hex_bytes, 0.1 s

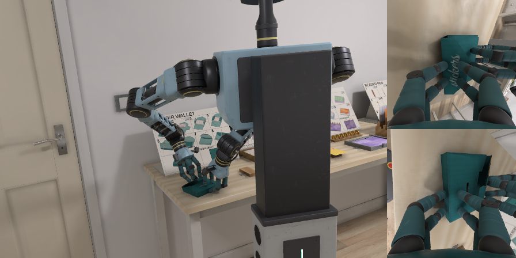R 33 526 1236, -32 86 39, -55 -50 67, 18, tips 19 -17 131, 19 18 131, -19 19 132, -19 -17 131. L -39 509 1297, 37 82 -44, 53 -57 -63, 16, tips 19 18 131, 19 -14 130, -19 -14 130, -19 18 131. Base. Camera 1350, -2 22 97, 100 8 0

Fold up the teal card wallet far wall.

800800800800800800D9B8008008008008008008008008008008008007FE7D28167B17FA7F7DF28008008008007EC80A8007DF806800800800800800800
